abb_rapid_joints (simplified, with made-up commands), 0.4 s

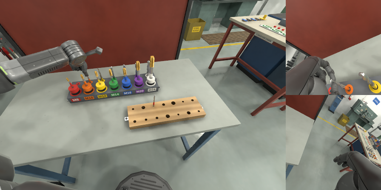R joints -39 87 91 102 92 -102 10, 327 -508 354, 0 0 -100, 100 0 0, 96, tips 15 -12 123, 21 106 124, 4 106 125, -13 107 122, -28 104 102. L joints 90 62 -91 94 48 -80 79, 554 436 107, 3 9 -100, -73 -68 -8, 0, tips 19 -35 106, 21 -54 108, 6 -45 62, -10 -43 56, -22 -42 51. Torso joints 288. Base. Head 11 46. Camera 91 14 526, 65 13 -75, 18 -98 -1
T_ROB_R: MoveAbsJ [-39.2,87.2,91.0,102.0,92.0,-101.9,9.5], v10, fine, tool0;
T_ROB_R: g_MoveTo 96.0;
T_ROB_R: Set_thumb [14.9,-12.0,123.1];
T_ROB_R: Set_index [21.1,105.6,124.2];
T_ROB_R: Set_middle [3.9,106.3,125.3];
T_ROB_R: Set_ring [-12.5,106.7,121.6];
T_ROB_R: Set_little [-28.2,104.4,102.2];
T_ROB_L: MoveAbsJ [90.3,61.8,-91.3,93.7,47.6,-79.6,79.1], v10, fine, tool0;
T_ROB_L: g_MoveTo 0.0;
T_ROB_L: Set_thumb [19.2,-35.4,106.1];
T_ROB_L: Set_index [20.7,-53.8,108.0];
T_ROB_L: Set_middle [6.2,-44.8,62.4];
T_ROB_L: Set_ring [-10.5,-43.4,55.6];
T_ROB_L: Set_little [-21.8,-41.5,50.7];
Set_torso [288.4];
Set_base [0.0,0.0,0.0];
Set_head [10.5,46.2];

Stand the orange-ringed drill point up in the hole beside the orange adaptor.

T_ROB_R: MoveAbsJ [-39.4,87.0,90.7,102.2,92.0,-101.7,9.5], v10, fine, tool0;
T_ROB_L: MoveAbsJ [90.7,61.2,-93.3,93.3,47.0,-79.1,79.9], v20, fine, tool0;
T_ROB_L: Set_thumb [20.6,-43.5,102.0];
T_ROB_L: Set_index [20.5,-46.7,103.8];
T_ROB_L: Set_middle [6.2,-44.8,62.3];
T_ROB_L: Set_ring [-10.3,-42.9,55.7];
T_ROB_L: Set_little [-21.4,-41.5,50.8];
Set_torso [290.2];
